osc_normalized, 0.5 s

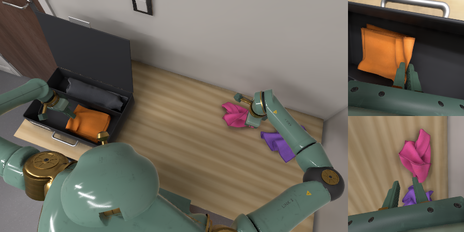R 559 -268 953, 14 -1 -99, 99 0 14, 30. L 332 485 853, 0 -32 -95, 1 95 -32, 7. Base. Camera 76 -100 1838, 39 13 -91, 36 -93 2

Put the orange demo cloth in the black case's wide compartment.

[0.000, 0.000, 0.000, 0.000, 0.000, 0.000, 0.46, 0.008, 0.403, -0.087, -0.041, 0.003, -0.002, 0.88, 0.000, 0.000, 0.000]
